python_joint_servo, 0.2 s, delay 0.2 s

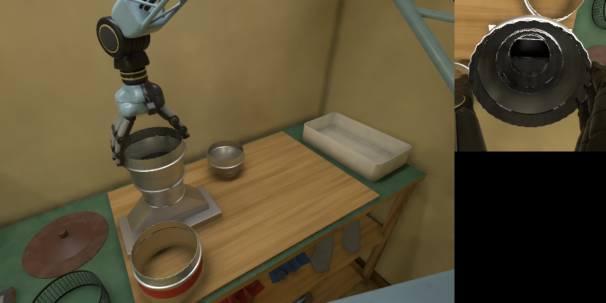R joints -17 41 26 87 -20 57 -59, 681 414 330, -1 0 -100, -29 96 0, 152, tips 0 -98 173, 30 91 178, 0 96 175, -30 90 177. Torso joints 688. Camera 43 321 709, 81 -15 -57, -21 -98 -4
arm.servo_j([-0.289, 0.723, 0.453, 1.512, -0.351, 0.994, -1.027])
arm.gripper.move(0.152)
arm.move_thumb(0.000, -0.098, 0.173)
arm.move_index(0.030, 0.091, 0.178)
arm.move_middle(0.000, 0.096, 0.175)
arm.move_ring(-0.030, 0.090, 0.177)
torso.move(0.688)

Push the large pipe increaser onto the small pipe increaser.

arm.servo_j([-0.292, 0.733, 0.449, 1.519, -0.356, 0.977, -1.023])
arm.move_thumb(0.000, -0.066, 0.183)
arm.move_index(0.030, 0.074, 0.184)
arm.move_middle(0.000, 0.077, 0.182)
arm.move_ring(-0.030, 0.079, 0.181)
